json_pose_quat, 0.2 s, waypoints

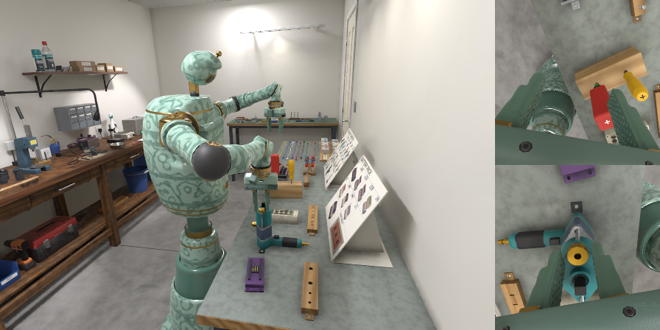R 319 -221 170, 0 0 -100, -100 -6 0, 29. L 335 406 325, 0 0 -100, 81 -59 0, 68. Base. Camera 419 -1145 613, -15 94 -29, 99 14 -4
{"right": {"position": [0.319, -0.221, 0.170], "rotation": [0.002, 0.728, -0.685, -0.001], "gripper": 0.029}, "left": {"position": [0.335, 0.406, 0.325], "rotation": [0.003, 0.892, 0.452, 0.000], "gripper": 0.068}, "base": [0.000, 0.000, 0.000]}

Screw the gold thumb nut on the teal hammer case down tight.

{"right": {"rotation": [0.002, 0.729, -0.685, -0.001], "gripper": 0.000}}
